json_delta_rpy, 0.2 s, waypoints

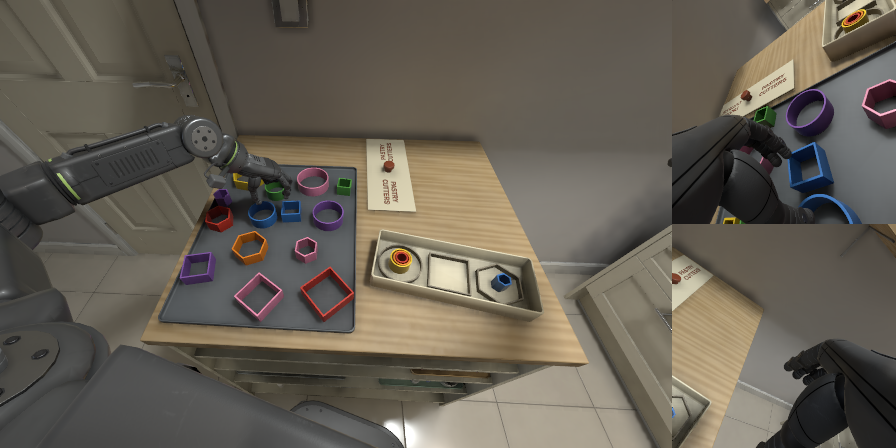R 466 -293 321, 0 0 -100, 100 0 0, 81, tips 13 -10 103, 18 89 104, 3 90 105, -11 90 102, -24 88 86. L 502 306 82, 0 -1 -100, -65 76 -1, 50, tips 12 -8 105, 20 -70 105, 5 -71 105, -8 -34 55, -18 -33 50. Base. Head 18 51. Camera 125 24 528, 60 20 -77, 32 -95 0

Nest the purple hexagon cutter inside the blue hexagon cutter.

{"right": {"position": {"x": 0.0, "y": -0.1, "z": 0.0}, "rotation": {"roll": 0.0, "pitch": -0.1, "yaw": 0.0}}, "left": {"position": {"x": 2.8, "y": 74.0, "z": -3.7}, "rotation": {"roll": 0.5, "pitch": 0.2, "yaw": 5.3}, "thumb": {"thumb_x": 0.1, "thumb_y": 0.0, "thumb_z": 0.0}, "index": {"index_x": 0.0, "index_y": -0.2, "index_z": 0.0}, "middle": {"middle_x": 0.0, "middle_y": -0.1, "middle_z": 0.0}, "ring": {"ring_x": 0.0, "ring_y": -0.4, "ring_z": -0.2}, "little": {"little_x": 0.2, "little_y": 0.0, "little_z": 0.1}}, "base": {"forward": -0.1, "left": -0.1, "turn_left": 0.0}}
